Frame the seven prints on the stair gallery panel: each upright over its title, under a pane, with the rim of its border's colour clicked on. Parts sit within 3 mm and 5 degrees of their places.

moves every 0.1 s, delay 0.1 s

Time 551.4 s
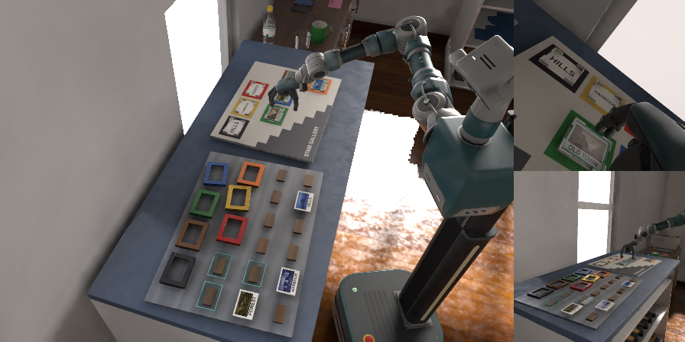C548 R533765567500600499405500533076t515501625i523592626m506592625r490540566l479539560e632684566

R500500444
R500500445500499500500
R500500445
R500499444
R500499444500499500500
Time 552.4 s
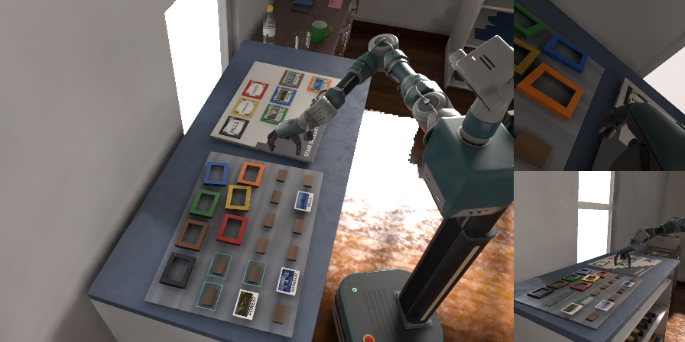C548 R532765507500600499405500530076t515501625i523592626m506592625r490540566l479539560e607704562

R501500444e458525480
R501500444500499500500
R500500445500498500500
R501500445
R501500444501499500500
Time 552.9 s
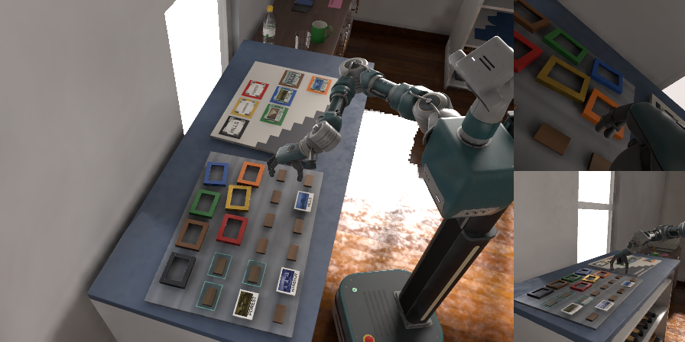C548 R531765478500600499404500528076t515501625i523592626m506592625r490540566l479539560e583719547

R500500444
R500500444500499500500e465516455
R501499445e468511452
R501499445500499500500
R501499445
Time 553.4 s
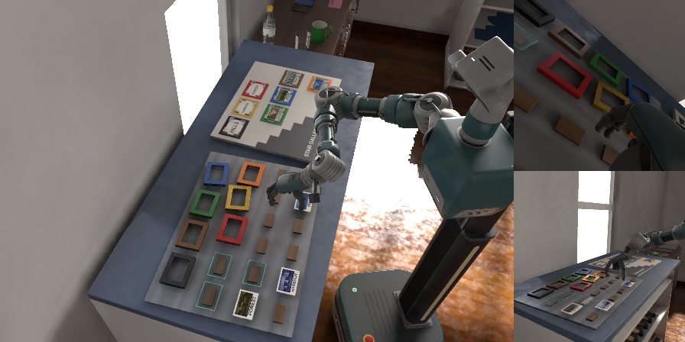C548 R531765448500600500404500527076t515501625i523592626m506592625r490540566l479539560e564728520

R501500444500499500500
R501500444e483504447
R500500445500499500500e486500448
R500499445
R501500446500499500500e491493449
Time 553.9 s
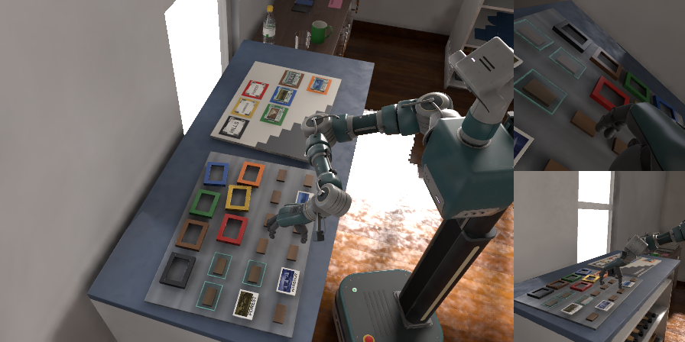C548 R530765418501600500403501525076t515501625i523592626m506592625r490540566l479539560e555730491

R501502448e490480453
R500507456500499501500e492479462
R501511467e498490471
R501512483
R501510495
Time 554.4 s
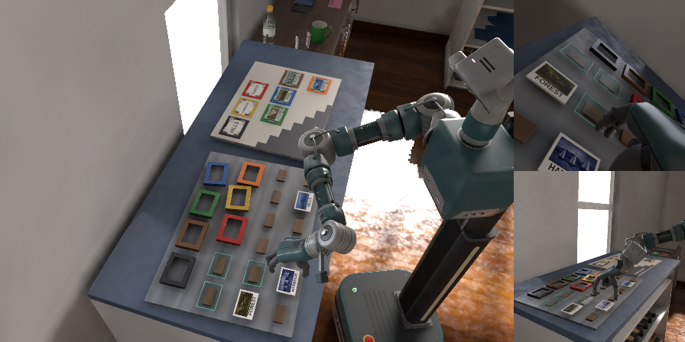C548 R530768395500600501403500524076t515501625i523592626m506592625r490540566l479539560e552724472

R501507500
hold
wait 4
R501500500
hold
R501500500
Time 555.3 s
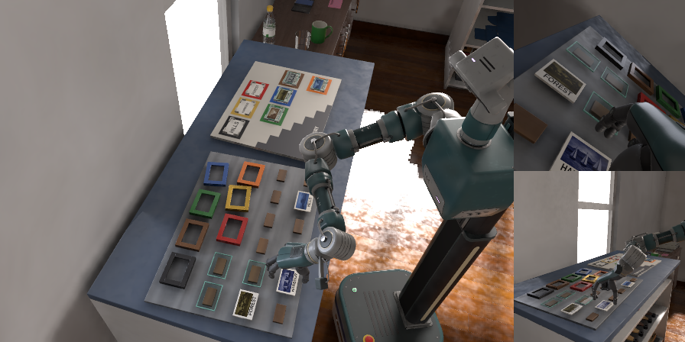C548 R530771395500600500403500524076t515501625i523592626m506592625r490540566l479539560e553725472

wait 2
R502504500t500504500i500496500m500495500
R502509500
R501511500i500496500m500495500
R501511500t500504500i500496500m500495500
R501509500i500496500m500495500
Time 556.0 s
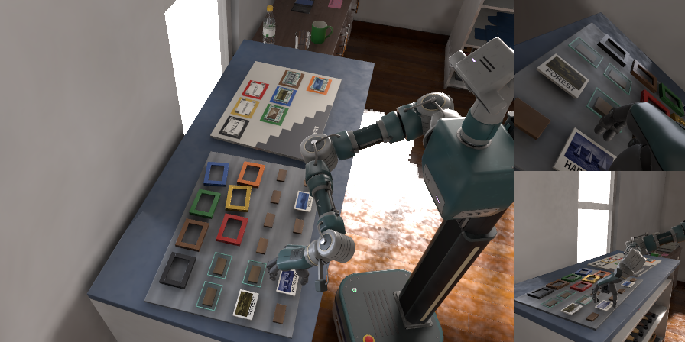C548 R530775395500600500403500524066t515505625i523587626m506586625r490540566l479539560e554727473

R500505500t500504500i500496500m500495500
R500502500t500504500i500496500m500495500
Ri500496500m500495500
Rt500504500i500495500m500495500
Rt500504500i500495500m500495500
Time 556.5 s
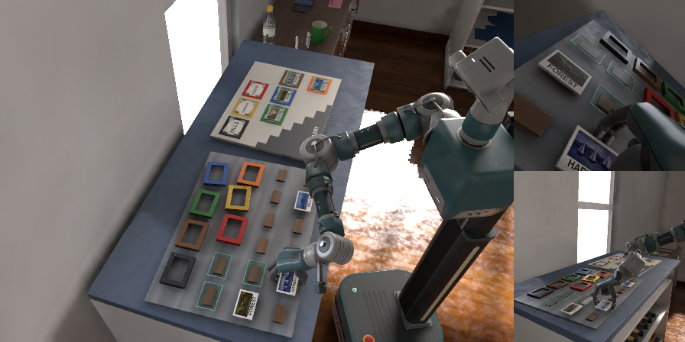C548 R530777395500600500403500524054t515511625i523580626m506578625r490540566l479539560e554728473

Rt500499500i500495500m500499500
Ri500495500
Rt500503500i500499500m500498500
Rt501511499i500498499m500496499r500500498l500501498
Rt501516498i500496499m500493498r500500497l500500497
